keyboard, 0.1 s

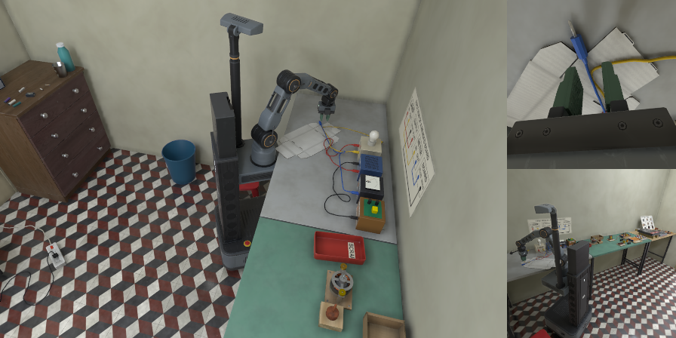R 440 1132 1648, -1 100 6, 100 1 -2, 27. Base. Camera 1195, 0 69 72, 100 -1 0

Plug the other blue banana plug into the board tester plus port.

> a3 f9 w3 q3
